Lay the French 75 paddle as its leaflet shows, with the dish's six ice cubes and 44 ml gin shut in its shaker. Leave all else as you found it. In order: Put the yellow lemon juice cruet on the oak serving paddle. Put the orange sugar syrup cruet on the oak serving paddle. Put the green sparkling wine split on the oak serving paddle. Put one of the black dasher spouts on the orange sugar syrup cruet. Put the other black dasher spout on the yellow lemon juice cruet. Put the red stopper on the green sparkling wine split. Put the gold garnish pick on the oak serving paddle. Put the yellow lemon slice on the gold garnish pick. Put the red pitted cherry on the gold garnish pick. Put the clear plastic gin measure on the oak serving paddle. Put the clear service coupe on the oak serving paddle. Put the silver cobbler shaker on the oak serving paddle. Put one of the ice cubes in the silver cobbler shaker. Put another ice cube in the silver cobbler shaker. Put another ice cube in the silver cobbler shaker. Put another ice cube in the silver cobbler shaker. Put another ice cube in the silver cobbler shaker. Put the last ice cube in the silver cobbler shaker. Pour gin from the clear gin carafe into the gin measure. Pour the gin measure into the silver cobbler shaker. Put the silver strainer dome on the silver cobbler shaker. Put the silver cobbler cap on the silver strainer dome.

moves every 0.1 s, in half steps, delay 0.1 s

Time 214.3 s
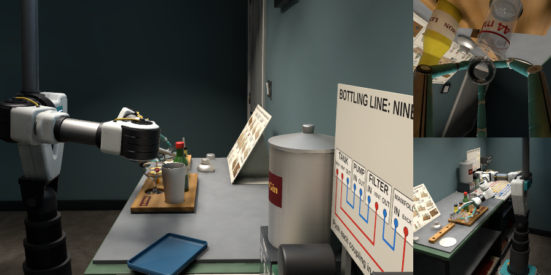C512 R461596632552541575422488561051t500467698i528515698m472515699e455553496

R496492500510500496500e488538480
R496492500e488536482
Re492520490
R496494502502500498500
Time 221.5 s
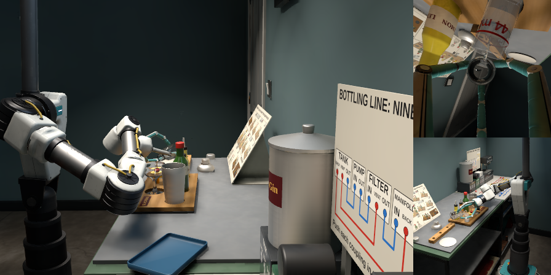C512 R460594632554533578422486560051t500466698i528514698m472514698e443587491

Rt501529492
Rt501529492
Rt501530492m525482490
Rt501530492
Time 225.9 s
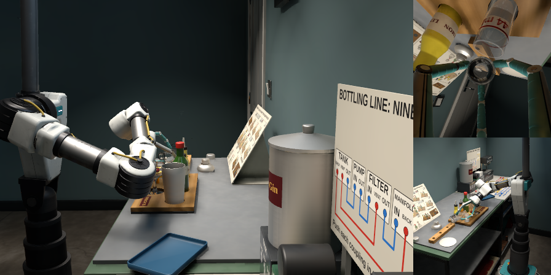C512 R461598633549556567423492563051t500466698i528514698m472514698e449580502

Rt501530492
Rt501530492
Rt501530491
Rt501530491e504486494
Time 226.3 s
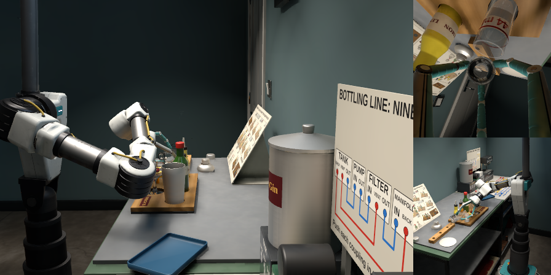C512 R461598633549556567423492563051t500466698i528514699m472514698e449580502

Rt501530492e514458490
Rt501530492e522430488
Rt501530492e526414490
Rt501530492e524408492
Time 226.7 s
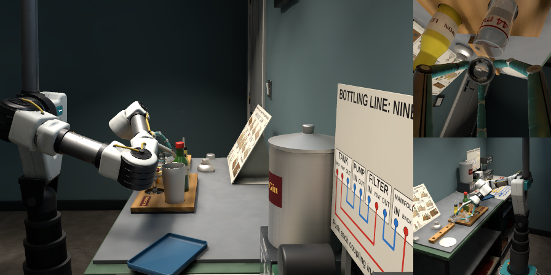C512 R461598633549555567423492563051t500466698i528514699m472514698e453570501

Rt501530492e522406494
Rt501530492e518404498
Rt501530492e512424500
Rt501530492
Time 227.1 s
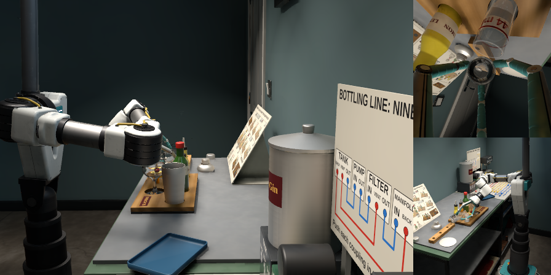C512 R461597633549555567423492563051t500466698i528514699m472514698e456554501

Rt501530492
Rt501530492
Rt501530492
Rt501530492
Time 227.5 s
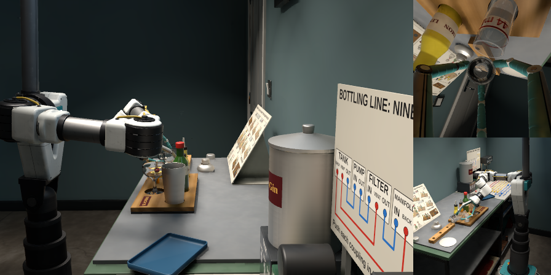C512 R461598633549556567423491563051t500466698i528514699m472514698e456552501

Rt501530492
Rt501530492
Rt501530492
R498496502494500502500t501530492
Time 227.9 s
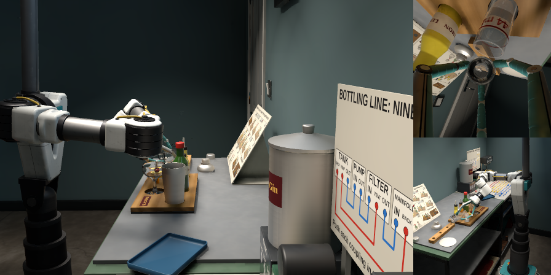C512 R461598633549556567423492563051t500466698i528514699m472514698e456552501

R500492502482500508500t501530492e504492516
R500484504468500514500t501530492e508474538
R498476506460500520500t501530492e512452550
R498468506458500520500t501530492
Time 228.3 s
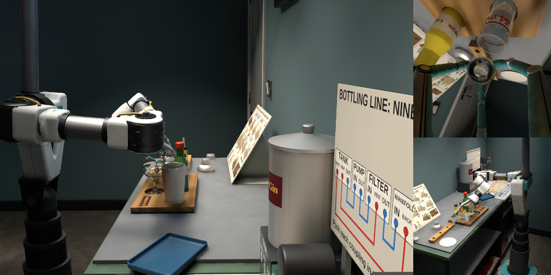C512 R461597632544569557423496564051t500466698i528514699m472514698e458547507

R498466504458500520500t501530492
R498464502458500520500t501530492
R496462500458500520500t501530492
R496462500458500520500t501530492
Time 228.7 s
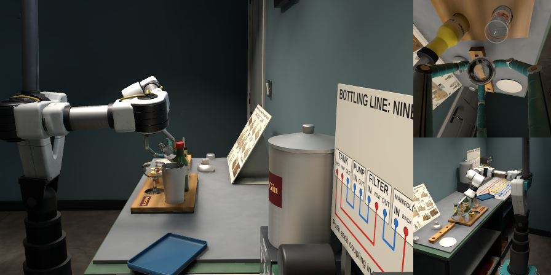C512 R460592631534586537424503564051t500466698i528514699m472514698e458536520

R494460498460500520500t501530492e490436568
R496460498460500520500t501530492e486436570
R494460496460500520500t501530492
R494466494458500520500t501530492
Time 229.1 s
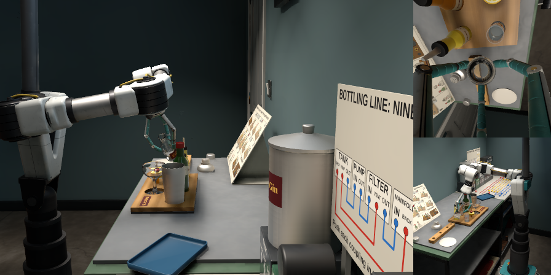C512 R459586629523597513423509563051t500466698i528514699m472514698e456525532

R494472494458500520500t501530492
R494470492460500518500t501530492
R492454494464500516500t501530492e464432564
R494432492472500512500t501530492e458406546
